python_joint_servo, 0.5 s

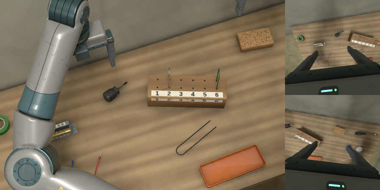R joints 103 23 -71 82 -81 116 -117, 633 -130 319, 0 0 -100, 0 -100 0, 128. L joints 105 50 -76 87 99 -116 41, 611 373 303, 0 0 -100, 0 -100 0, 128. Torso joints 661. Camera 12 387 1381, 40 -11 -91, -32 -95 -3
right.servo_j([1.798, 0.408, -1.231, 1.426, -1.409, 2.020, -2.049])
right.gripper.move(0.128)
left.servo_j([1.828, 0.868, -1.320, 1.520, 1.729, -2.023, 0.709])
left.gripper.move(0.128)
torso.move(0.661)

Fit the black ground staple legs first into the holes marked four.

right.servo_j([1.803, 0.409, -1.234, 1.425, -1.404, 2.019, -2.050])
left.servo_j([1.832, 0.865, -1.320, 1.516, 1.730, -2.025, 0.708])
torso.move(0.708)
